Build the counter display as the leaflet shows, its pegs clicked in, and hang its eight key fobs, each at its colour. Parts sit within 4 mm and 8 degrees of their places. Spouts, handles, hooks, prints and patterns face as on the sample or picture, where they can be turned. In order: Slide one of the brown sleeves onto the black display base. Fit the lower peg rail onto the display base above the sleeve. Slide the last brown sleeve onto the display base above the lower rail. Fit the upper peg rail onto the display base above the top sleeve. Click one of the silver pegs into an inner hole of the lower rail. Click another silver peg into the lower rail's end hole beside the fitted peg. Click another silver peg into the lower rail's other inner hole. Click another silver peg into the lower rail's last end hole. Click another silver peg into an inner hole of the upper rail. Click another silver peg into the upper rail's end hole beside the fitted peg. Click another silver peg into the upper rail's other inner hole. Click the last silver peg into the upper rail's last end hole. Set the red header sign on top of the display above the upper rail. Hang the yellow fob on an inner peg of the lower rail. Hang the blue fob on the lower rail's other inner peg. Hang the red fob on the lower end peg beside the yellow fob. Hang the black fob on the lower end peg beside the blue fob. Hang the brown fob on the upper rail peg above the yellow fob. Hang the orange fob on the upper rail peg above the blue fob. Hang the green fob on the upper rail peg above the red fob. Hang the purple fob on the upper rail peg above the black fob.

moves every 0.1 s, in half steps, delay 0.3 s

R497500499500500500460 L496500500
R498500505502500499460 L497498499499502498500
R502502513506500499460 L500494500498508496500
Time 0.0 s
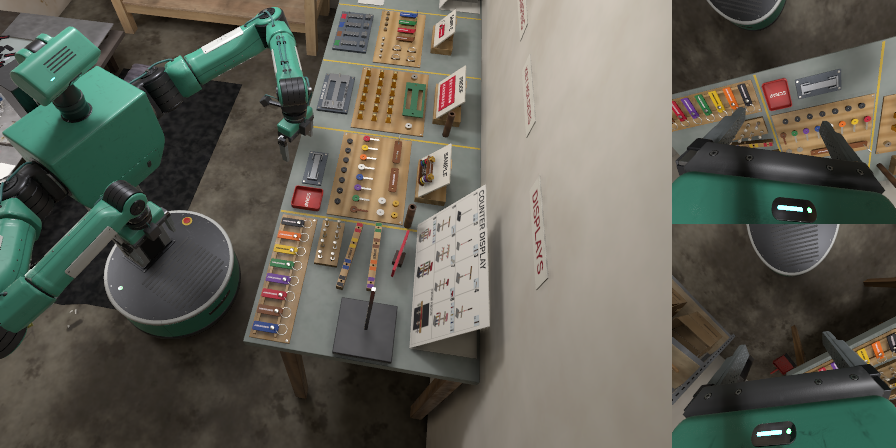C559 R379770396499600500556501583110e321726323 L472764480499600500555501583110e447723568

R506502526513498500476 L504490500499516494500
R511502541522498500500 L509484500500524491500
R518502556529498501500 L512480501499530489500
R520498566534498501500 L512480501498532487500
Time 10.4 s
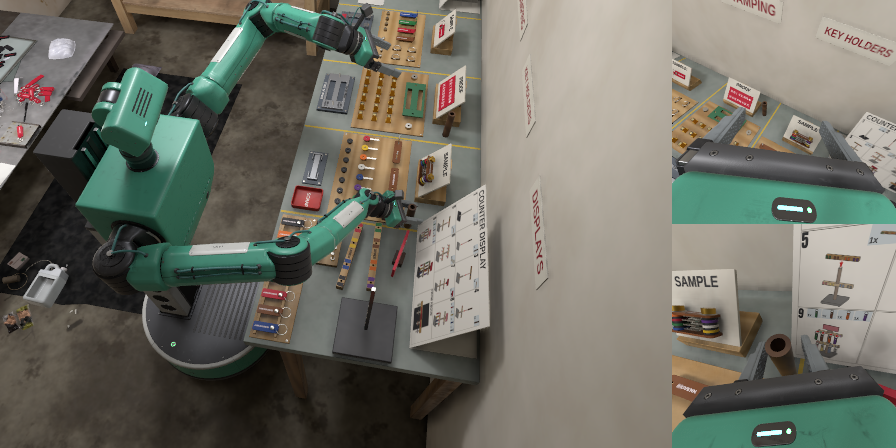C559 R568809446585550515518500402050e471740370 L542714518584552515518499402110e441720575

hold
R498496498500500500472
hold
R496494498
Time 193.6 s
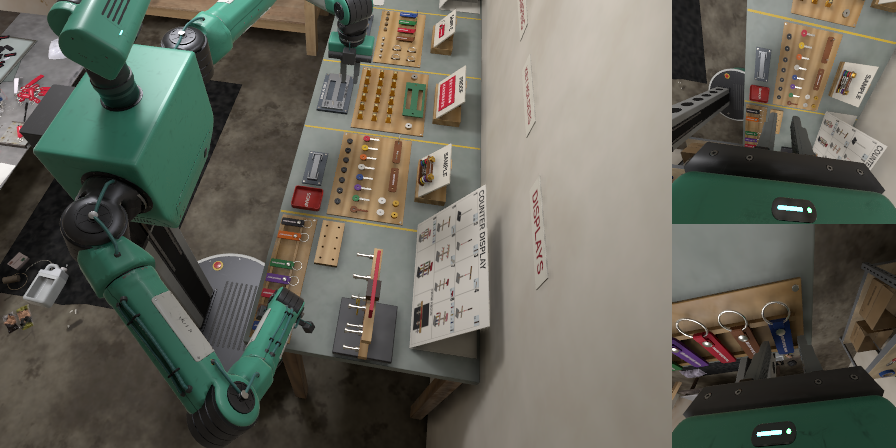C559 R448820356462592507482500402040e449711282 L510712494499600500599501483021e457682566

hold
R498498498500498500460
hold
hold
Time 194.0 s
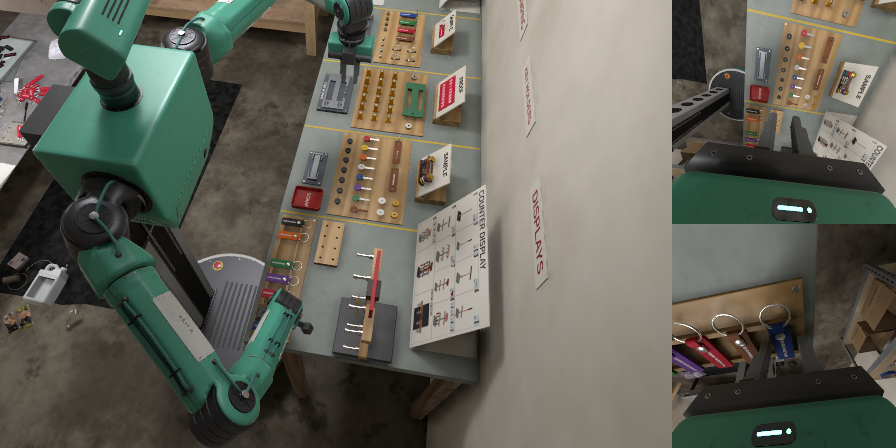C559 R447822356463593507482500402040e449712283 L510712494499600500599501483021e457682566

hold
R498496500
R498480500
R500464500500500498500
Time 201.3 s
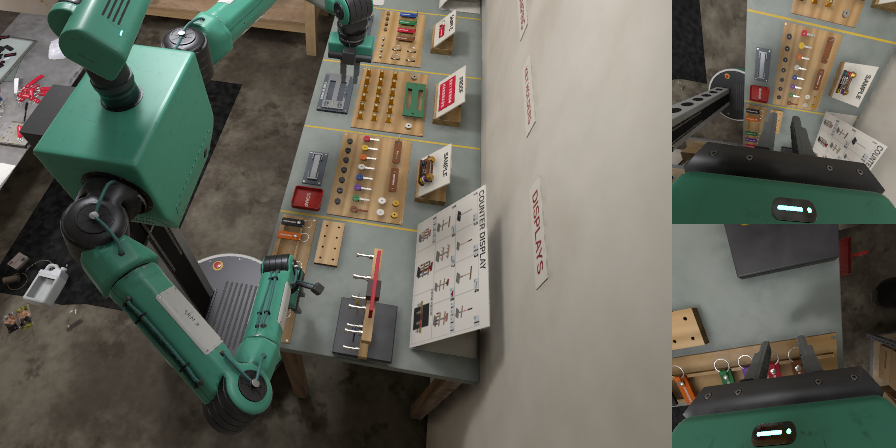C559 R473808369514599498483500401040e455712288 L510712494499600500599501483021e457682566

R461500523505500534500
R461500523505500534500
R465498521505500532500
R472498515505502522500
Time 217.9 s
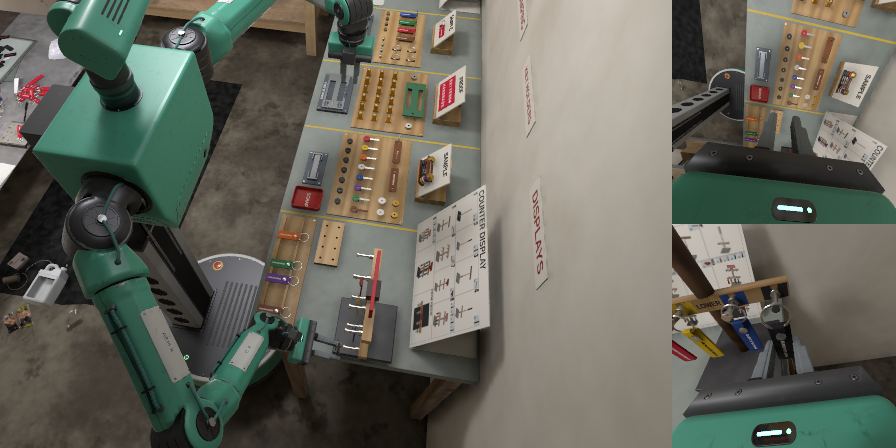C559 R503804332591538484483500401026e432721275 L510712494499600500599501483021e457682566

R532500495
R524504495
R514506496
R506508498
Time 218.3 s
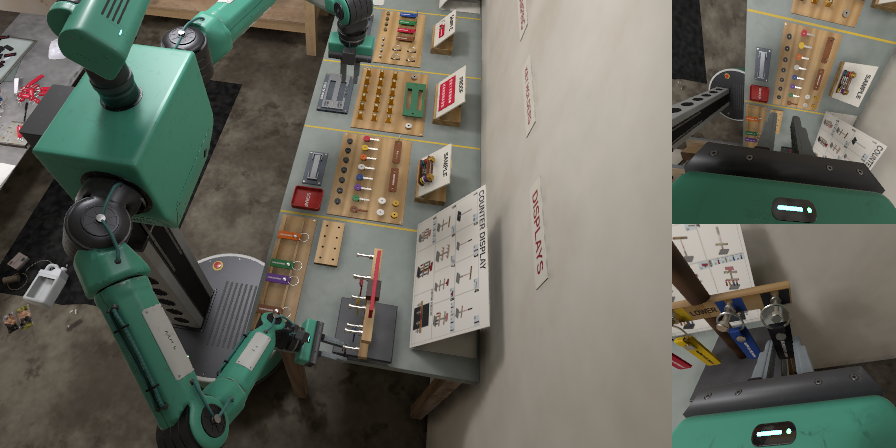C559 R508804332591538484483499401026e435720276 L510712494499600500599501483021e457682566

R500508500500500500514
hold
hold
hold
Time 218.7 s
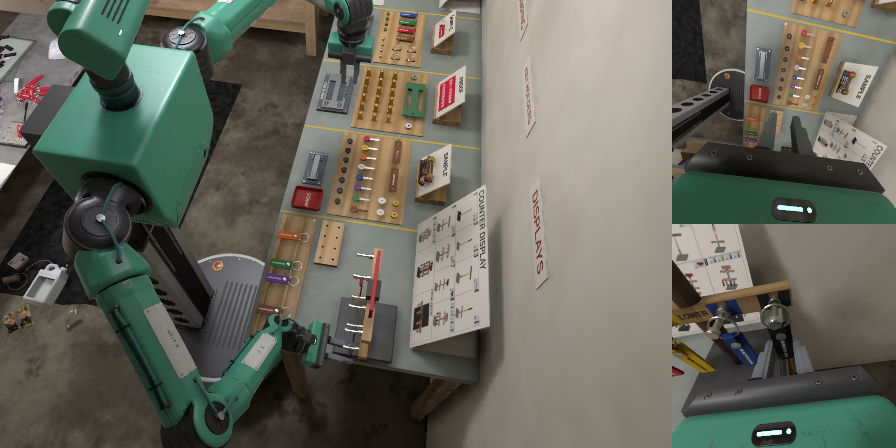C559 R511806331591538484483499401028e436721277 L510712494499600500599501483021e457682566

hold
hold
hold
hold
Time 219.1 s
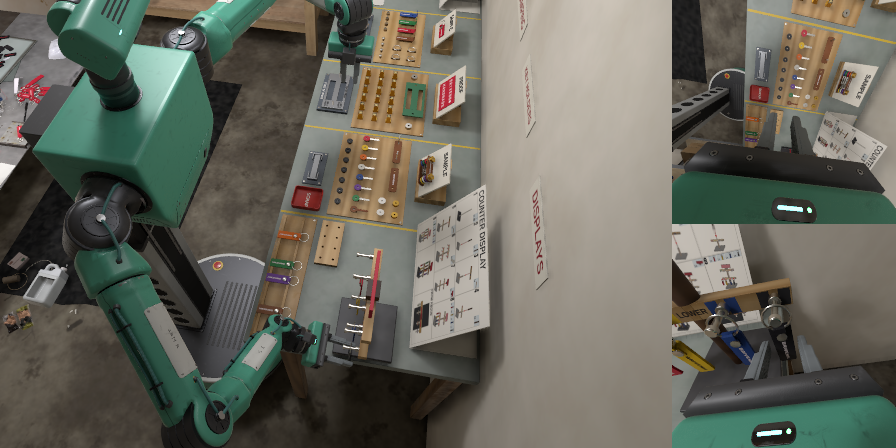C559 R511806331591538484483499401040e436721277 L510712494499600500599501483021e457682566

hold
R484492503
R468486505500500502500
R450484510502500506500
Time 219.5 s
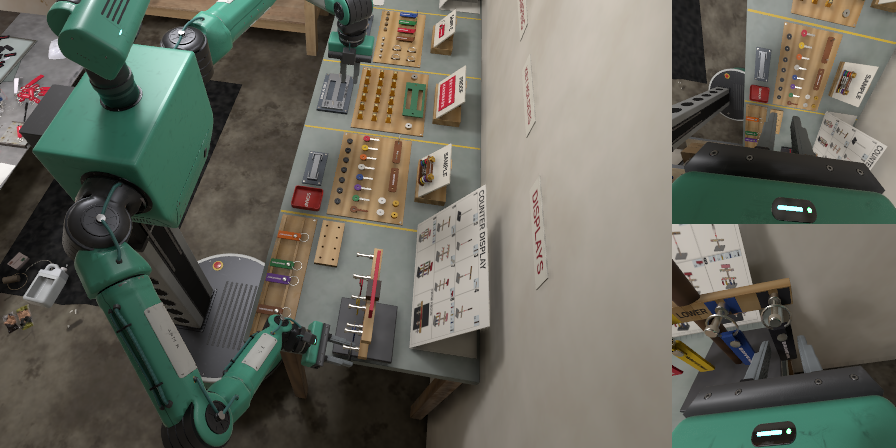C559 R511806331591538484483499401040e436721277 L510712494499600500599501483021e457682566

R442484516502500510500e488488486
R449492520503500520500e498482490
R459500523505500528500
R463506527507500532500
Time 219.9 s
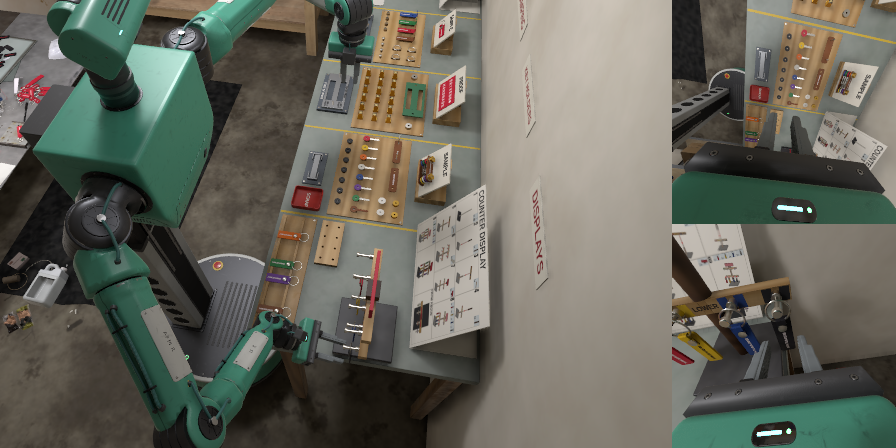C559 R503803333590541484483499401040e434720275 L510712494499600500599501483021e457682566

R465508527507500534500
R465508525505500534500
R463508527505500536500
R463506527507500536500
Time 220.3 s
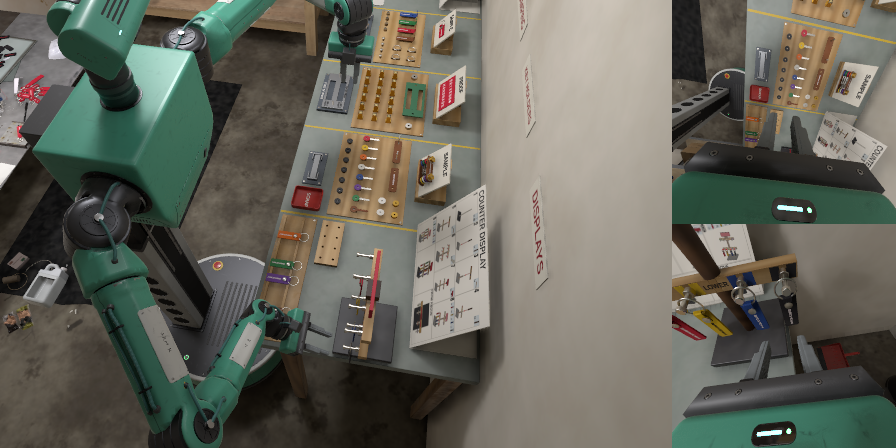C559 R494804338579560486483499401040e433716273 L510712494499600500599501483021e457682566

R463506527507500536500
R461506527505500534500e530478511
R461506527505500534500
R463504527507500536500
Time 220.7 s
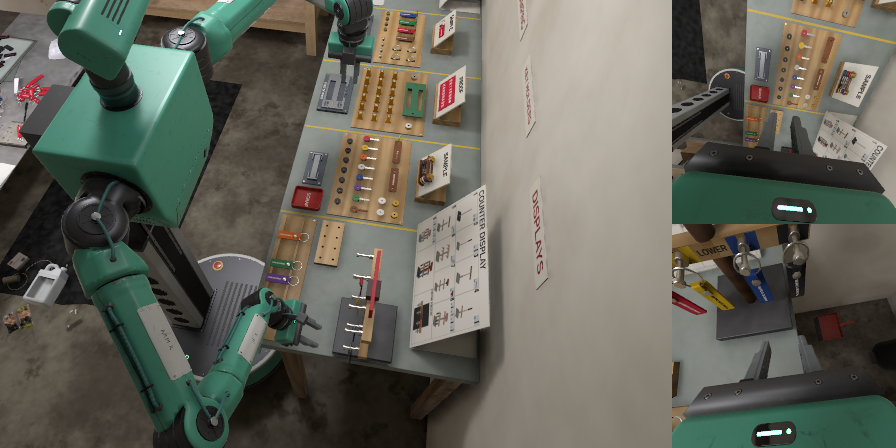C559 R486805344560580489483499401040e436712274 L510712494499600500599501483021e457682566

R463504527507500536500
R461504527507500536500
R461504525505500536500
R459502525505502536500
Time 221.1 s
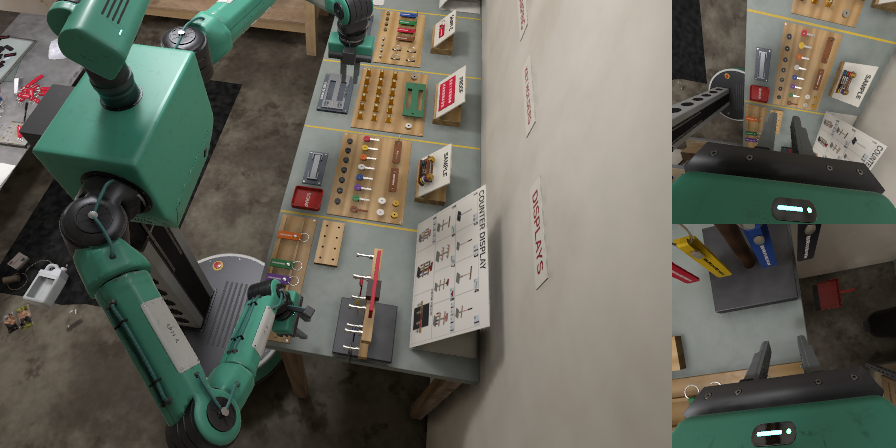C559 R478807351537593493483500401040e442708276 L510712494499600500599501483021e457682566

R461502527507502536500
R461502527507500536500
R459502527505500534500
R459500525505500534500
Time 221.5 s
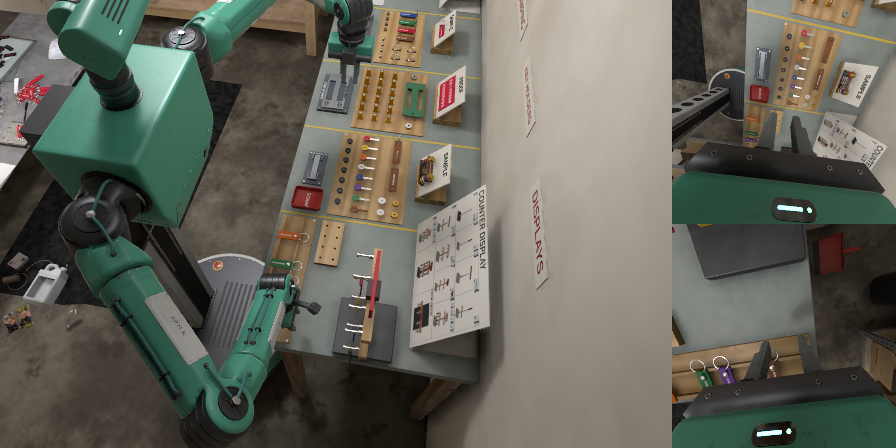C559 R470808357510599498482500402040e448706279 L510712494499600500599501483021e457682566

R459498525507500536500
R463498525507500534500
R467498523505500530500
R473498517505500524500
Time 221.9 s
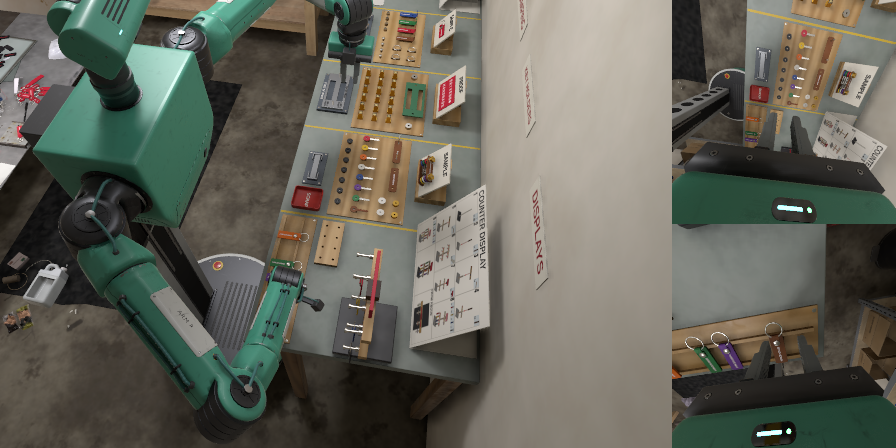C559 R462808363484599502483499402040e453706284 L510712494499600500599501483021e457682566

R482498511502500514500
R490498504502500506500
hold
R498500498
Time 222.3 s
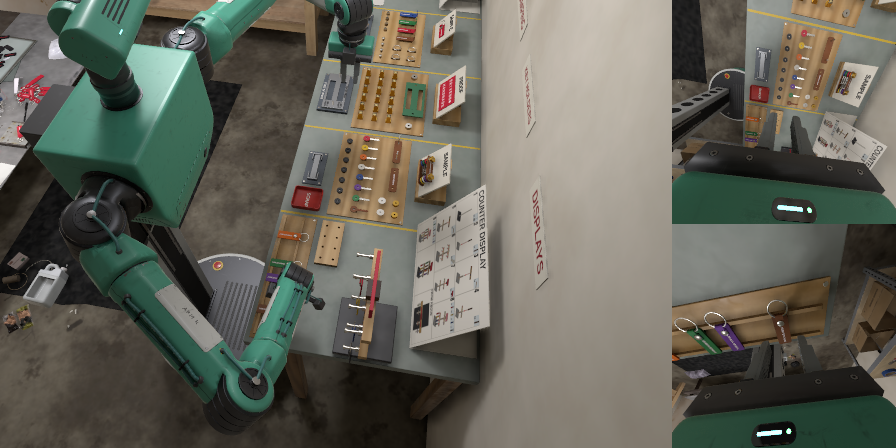C559 R455808368464593506482500402040e456708287 L510712494499600500599501483021e457682566

Re506496504
hold
hold
R494508498
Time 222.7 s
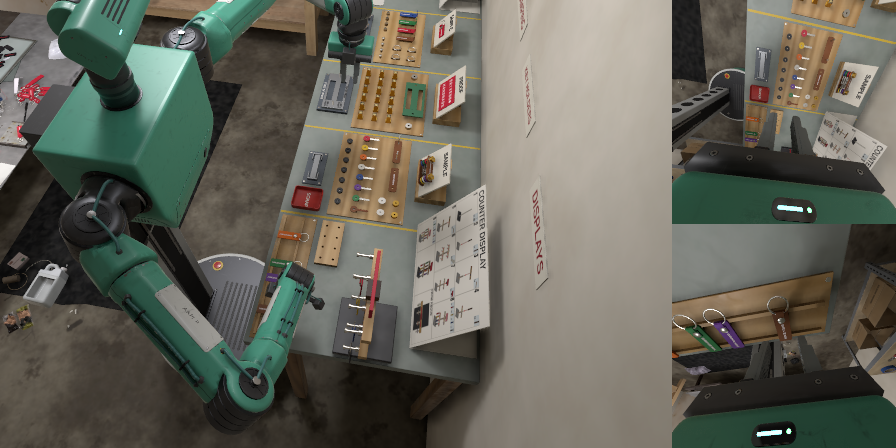C559 R455808368462592507483500402040e456709287 L509712494499600500599501483021e457682566

R490520500
R482536501
R478548501
R480546503
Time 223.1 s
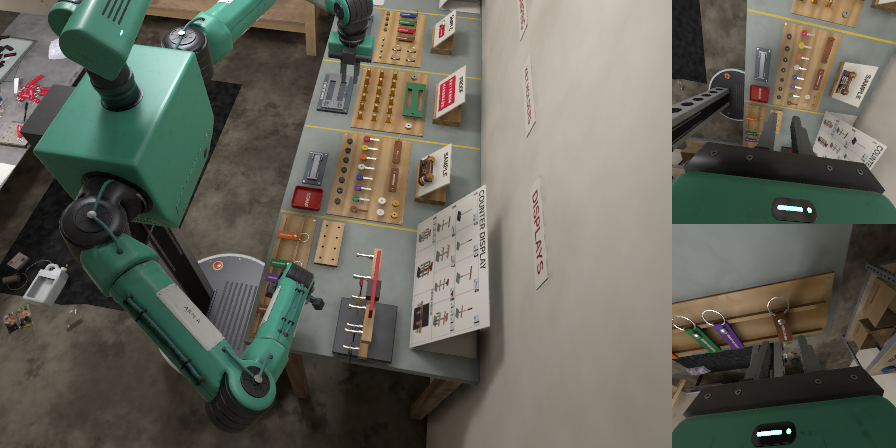C559 R454809368463592507483500402040e457708288 L510712494499600500599501483021e457682566

R484536503
R488524500
R492514500
hold
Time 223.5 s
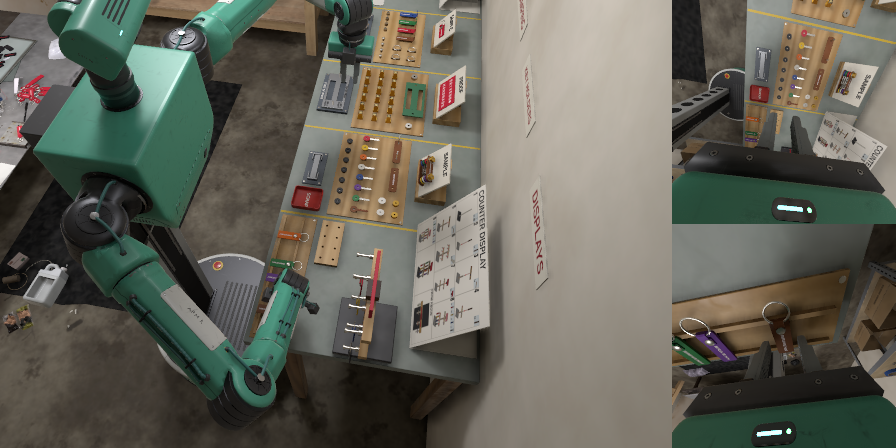C559 R451819369462592507483500402040e456715290 L510712494499600500599501483021e457682566

hold
R498498498498500500460
hold
hold
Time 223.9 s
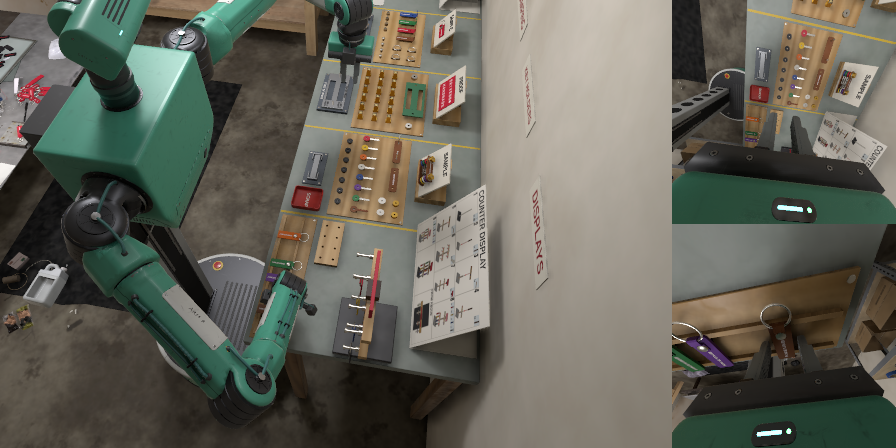C559 R450822369462592507483500402040e456717291 L510712494499600500599501483021e457682566

hold
R498496498
R498480498
R500464500500500498500
R508450500500500492500e506464488
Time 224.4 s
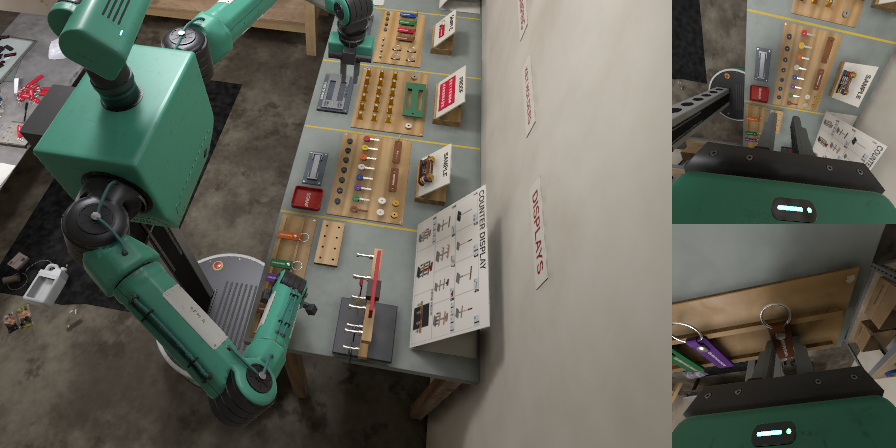C559 R450822369462592506483499402026e456717291 L510712494499600500599501483021e457682566

R516444499497500484500
R528454497495500476500
R536466497495500468500
R542468499495500464500
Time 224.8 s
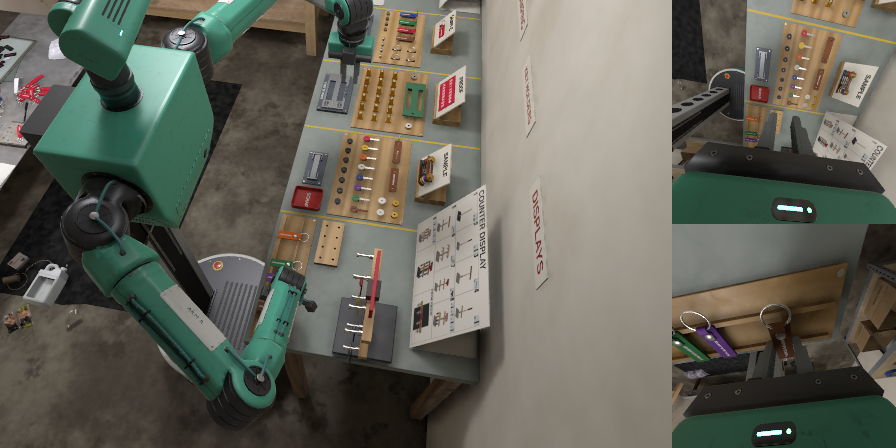C559 R451815369465594506483500402026e456713289 L510712494499600500599501483021e457682566

R542470499495500464500
R542470499493500464500
R542468499493500464500
R542468499495500464500
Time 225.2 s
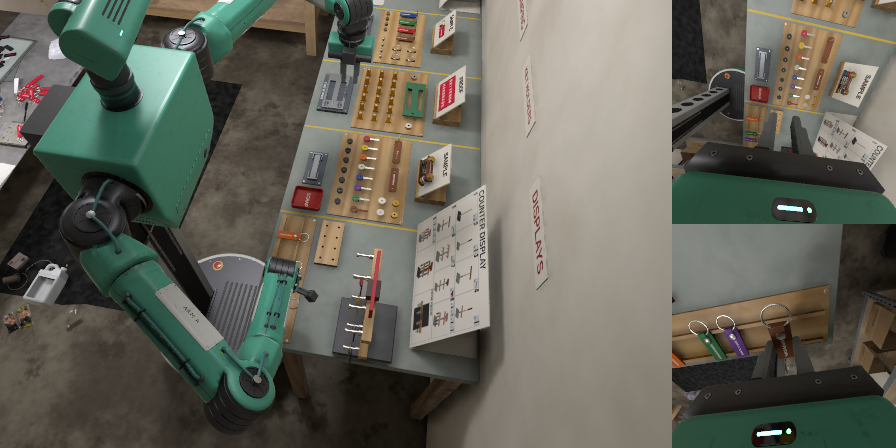C559 R458806369487599502482500402026e457706287 L510712494499600500599501483021e457682566

R542468499495500464500
R542466497493500462500
R542464497493500462500
R540464499493500464500
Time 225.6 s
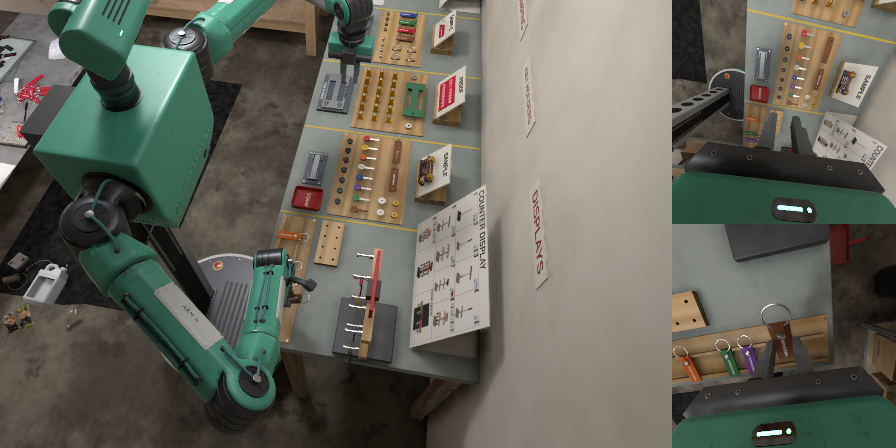C559 R468799369514599497483500402026e457704287 L510712494499600500599501483021e457682566

R540466499495500464500
R540466499495500464500
R540464497493500462500
R540462497493500462500
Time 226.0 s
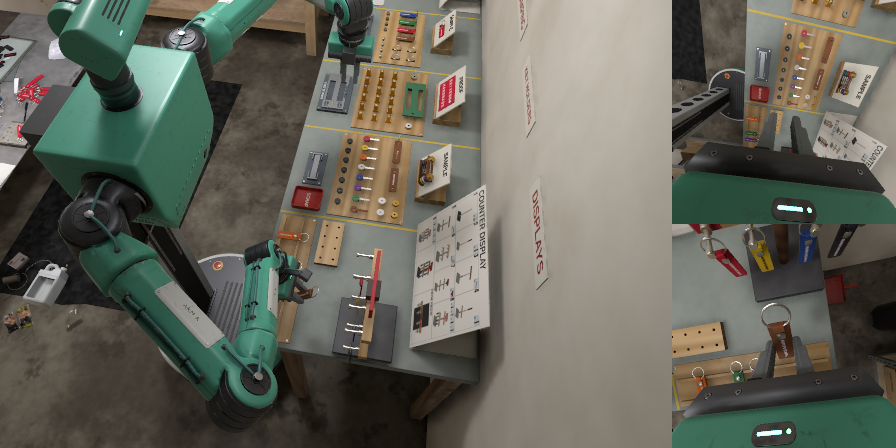C559 R478792368540591492482499402026e458704288 L510712494499600500599501483021e457682566

R538462499493500464500e515500518
R538462499493500464500
R540462499495500464500
R538462499495500464500
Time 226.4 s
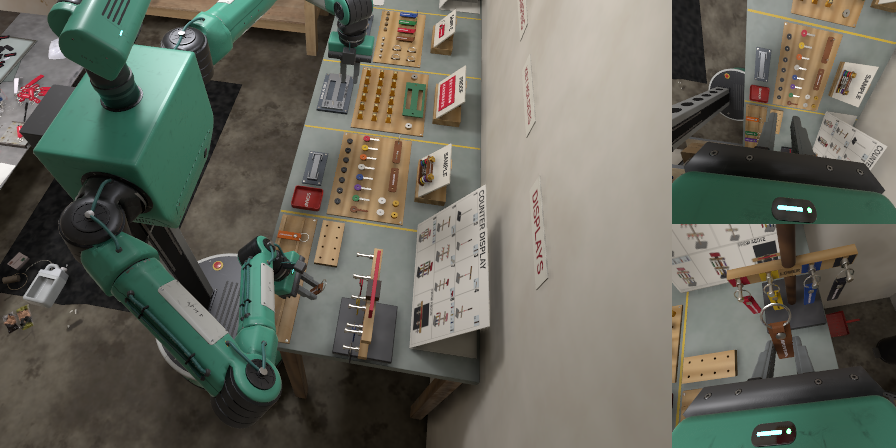C559 R488784368564576488483500402026e460705290 L510712494499600500599501483021e457682566

R536460497495500464500
R540466495495500468500e500510504
R544474495495500476500e492516498
R540484493498500486500e494506496
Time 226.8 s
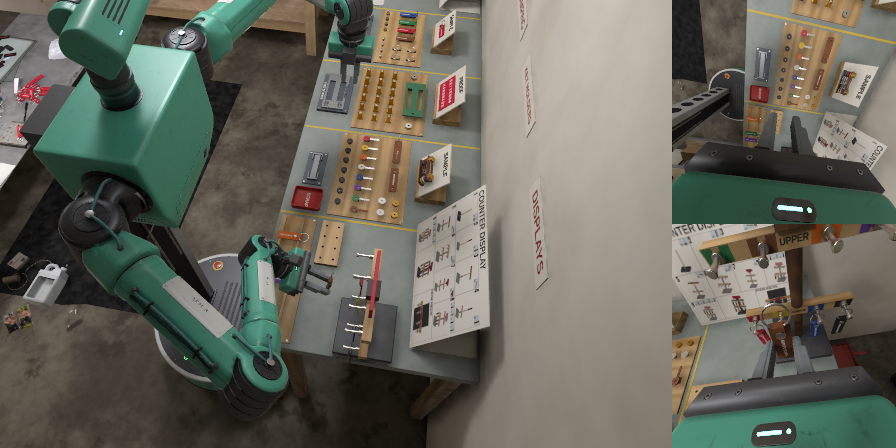C559 R497776368582555485483500402026e462706293 L510712494499600500599501483021e457682566

R532492493e498496496
R518498495500500498500
hold
hold
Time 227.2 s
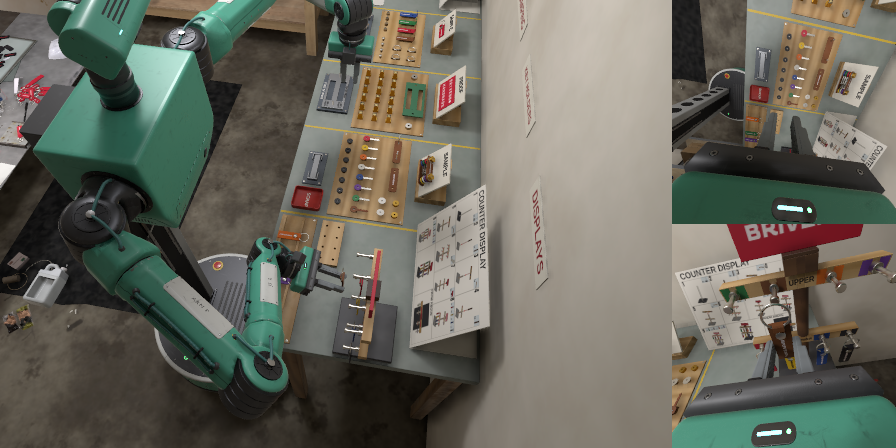C559 R506770367591539484482500402026e462708293 L510712494499600500599501483021e457682566

R496498498
R498498498
R510498496
R522498495500500502500
R528500493
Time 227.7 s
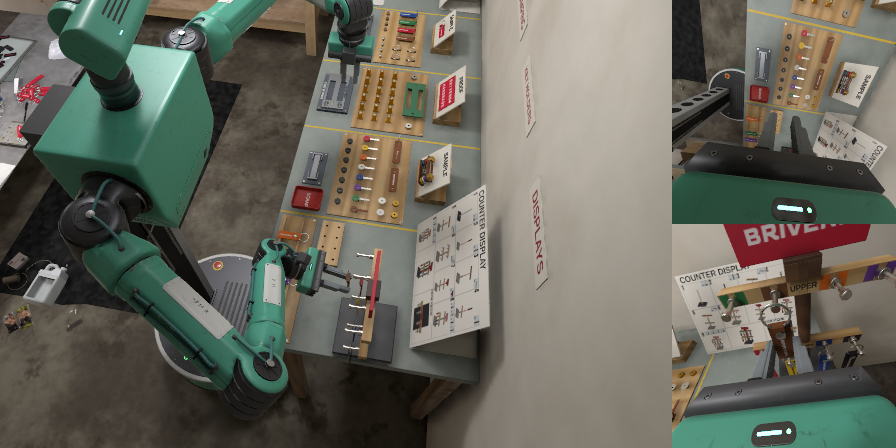C559 R509770367591538484482500402026e462707293 L510712494499600500599501483021e457682566

R530502493
R522504493
R510508496
R502508496
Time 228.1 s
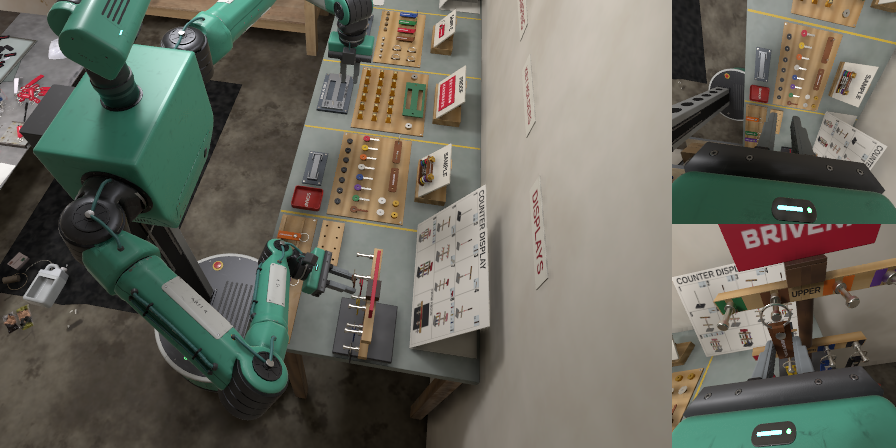C559 R514770366591539484482499402026e462706293 L510712494499600500599501483021e457682566

R498506498500500500514
hold
hold
R498500498
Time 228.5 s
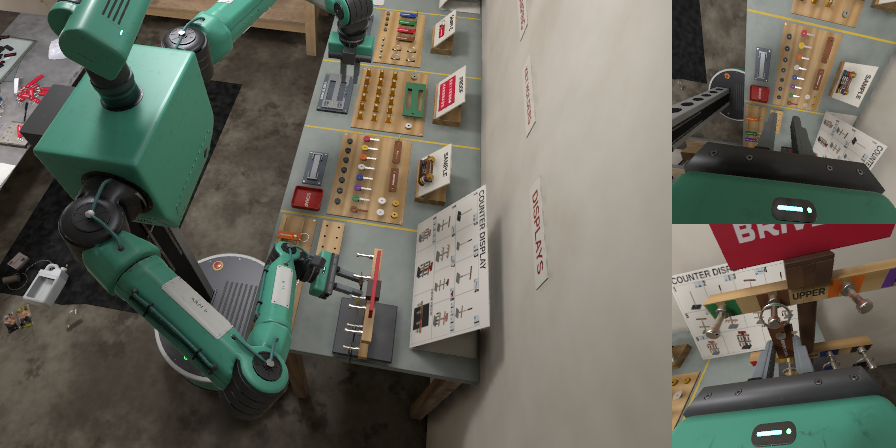C559 R517772365591539484482499402026e462706293 L510712494499600500599501483021e457682566

hold
hold
hold
hold
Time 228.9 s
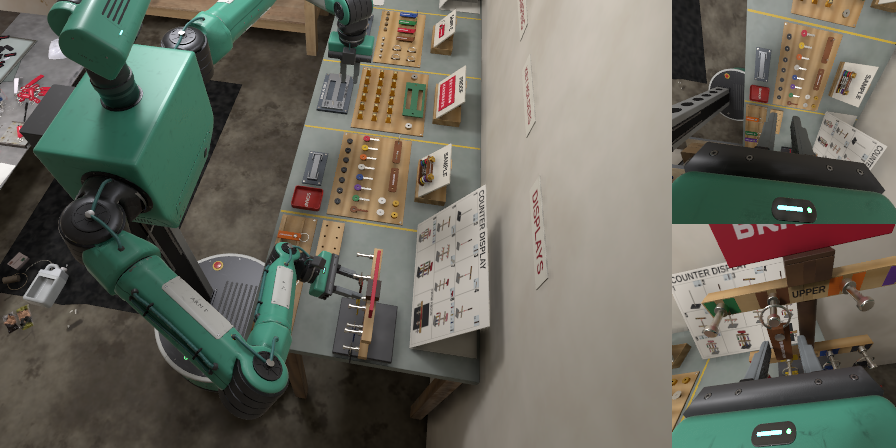C559 R517772365591539483482499402040e462706293 L510712494499600500599501483021e457682566

hold
hold
R484492501
R468486505
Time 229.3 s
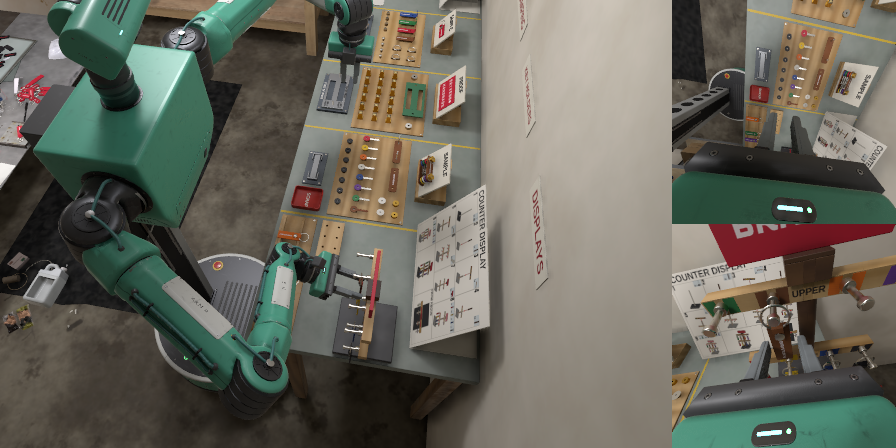C559 R517772365591539484482499402040e462706293 L510712494499600500599501483021e457682566

R452486514502500504500e502500502
R445492522502500510500e508500510
R449506534503500520500
R459522543505500528500
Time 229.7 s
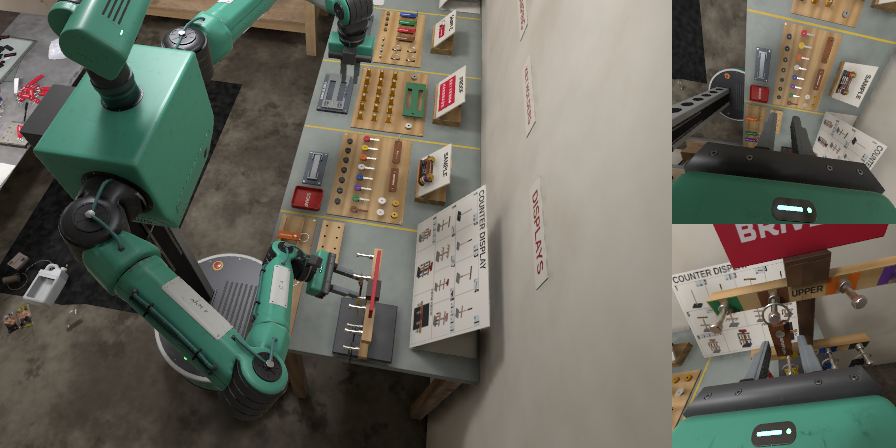C559 R514771366591539484482499402040e462707293 L510712494499600500599501483021e457682566

R467530547505500532500
R467532547507500534500
R468534549507500534500
R468534549505500534500
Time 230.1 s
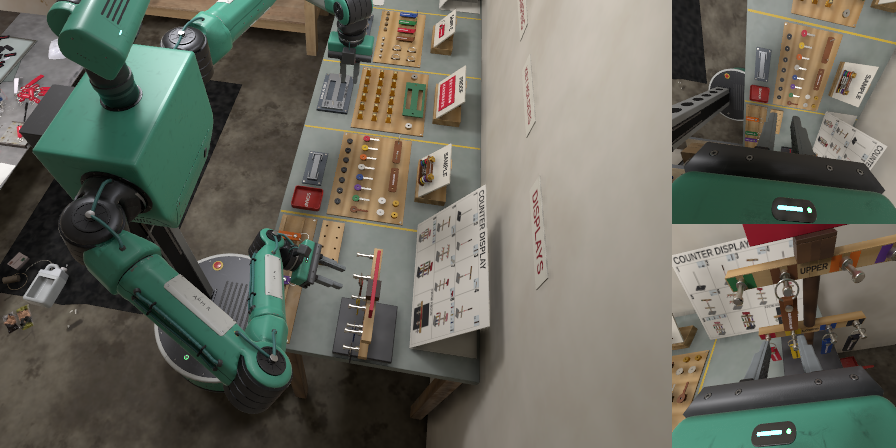C559 R504773373584552485483499402040e464708297 L509712494499600500599501483021e457682566

R468532549507500536500
R466532549507500536500
R466532549507500534500
R465530547507500534500
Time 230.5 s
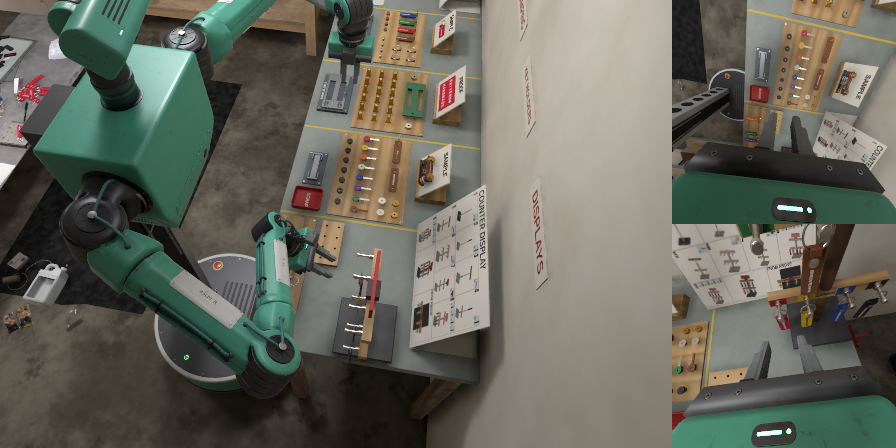C559 R497780385568573487482499402040e468712304 L510712494499600500599501483021e457682566

R466530549507500536500
R466530549505500534500
R464530549507500534500
R464530549507498534500
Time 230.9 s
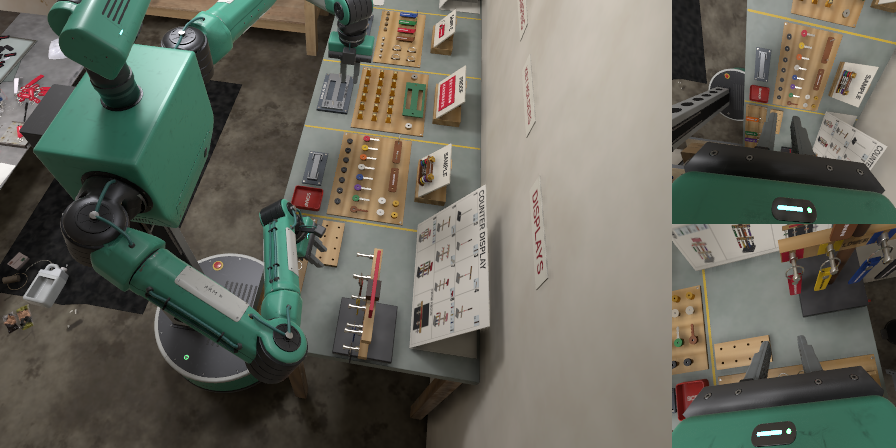C559 R490788396546589491482500402040e470717311 L510712494499600500599501483021e457682566

R466528549507498534500
R466528549507500536500
R464528549507500536500
R463526547507500534500
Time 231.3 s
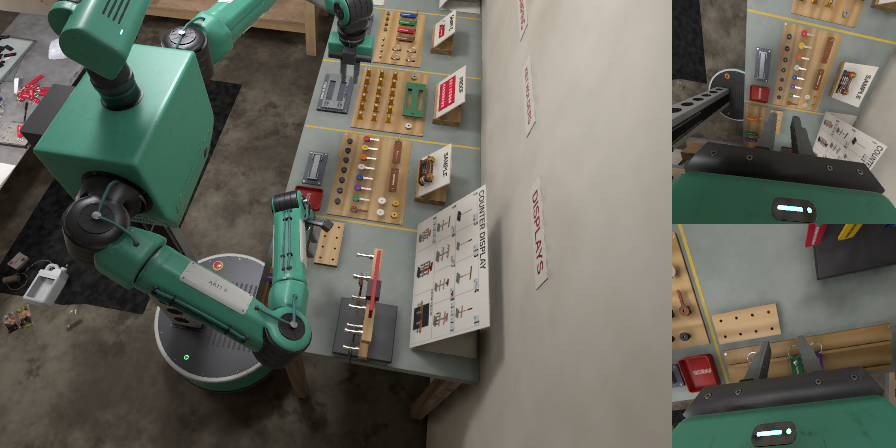C559 R482795407520598496483500402040e471723319 L510712494499600500599501483021e457682566

R463524547507500534500
R466524549507500534500
R467524547507500532500
R469520543505500530500
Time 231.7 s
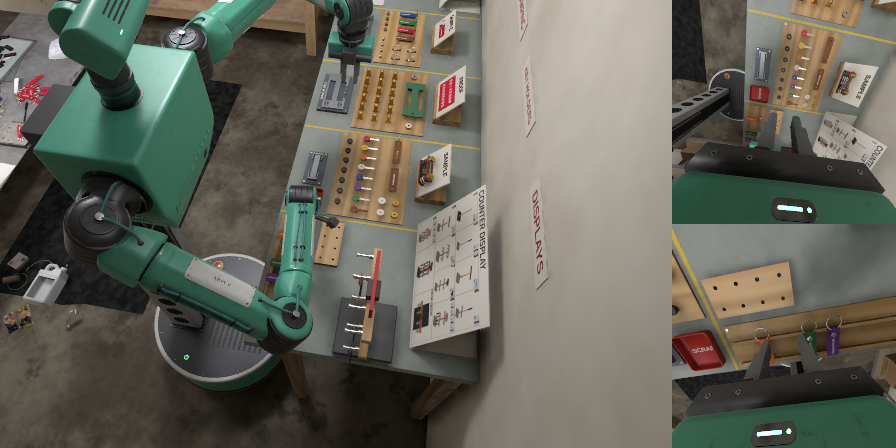C559 R475801419493600501483500402040e471729327 L510712494499600500599501483021e458682566

R475514531505500522500
R485510518502500512500
R494504506502500506500
R496500500
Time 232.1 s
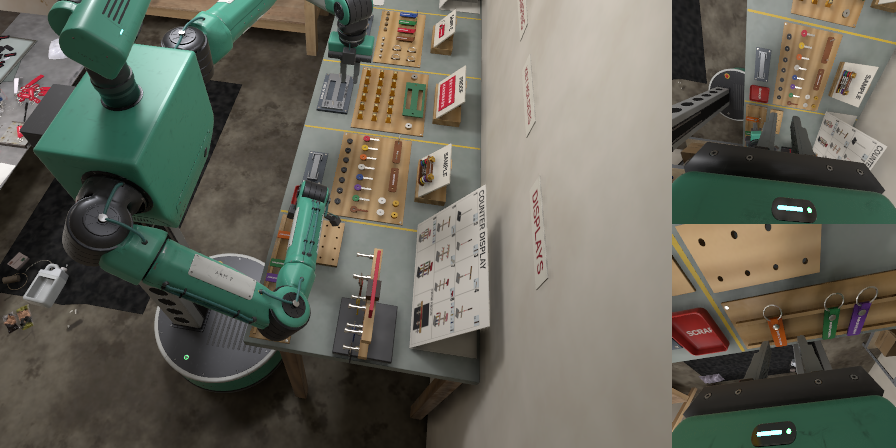C559 R468807429469595505483500402040e469737337 L510712494499600500599501483021e458682566

hold
hold
R494508500
R490518500
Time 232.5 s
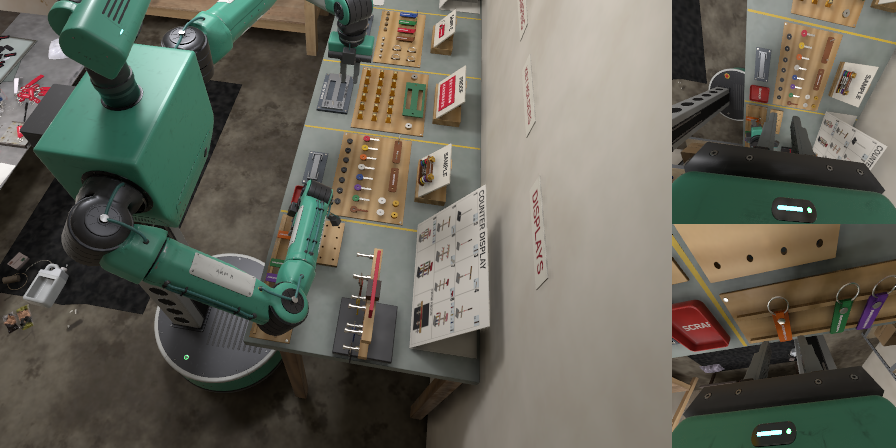C559 R466808432462592507483500402040e468739339 L510712494499600500599501483021e458682566

R484534501
R480546501498500498500
R478546503
R482536503e492512510
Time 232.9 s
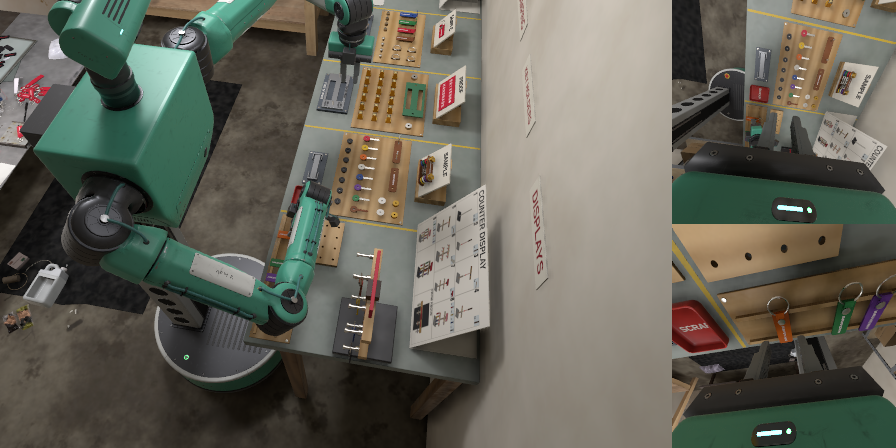C559 R465810432463592507483500402040e468740340 L510712494499600500599501483021e458682566

R490524500
R494512498
R496504498
hold
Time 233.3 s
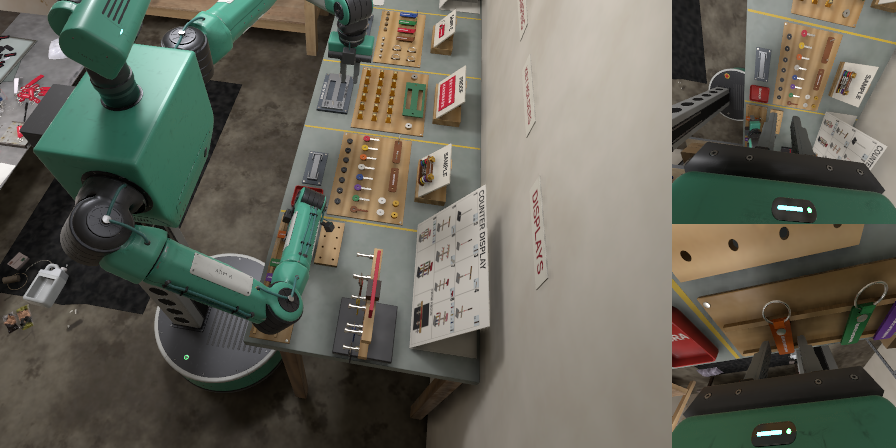C559 R461820433463593506483499402040e465744342 L510712494499600500599501483021e458682566

R498498498500500500460
hold
hold
hold
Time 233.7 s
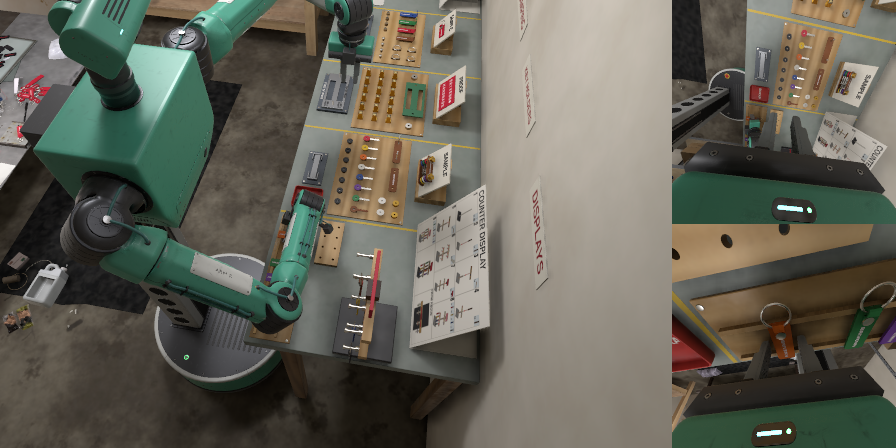C559 R461822433463593506483499402040e464745342 L510712494499600500599501483021e458682566

R498496498
R498480498
R500462496500500498500
R503450484500500492500
R511446470497500484500
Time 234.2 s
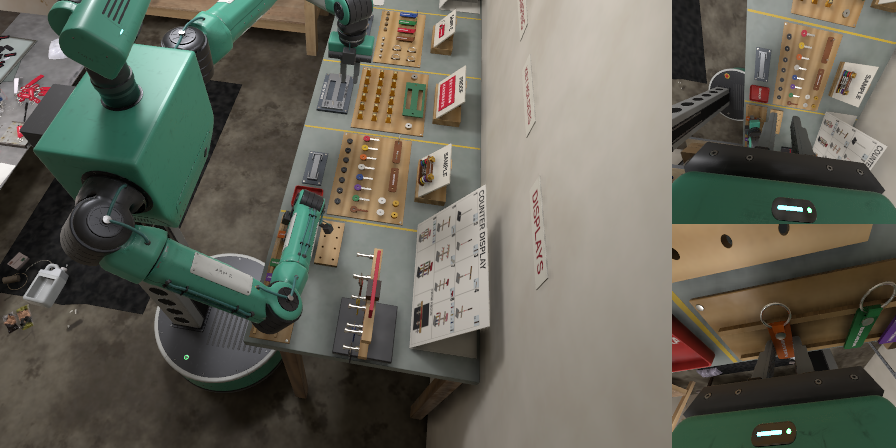C559 R461822433463593506483499402026e464744342 L510712494499600500599501483021e458682566

R520452451495500476500
R526462437495500470500
R528468431495500466500
R530470431493500464500
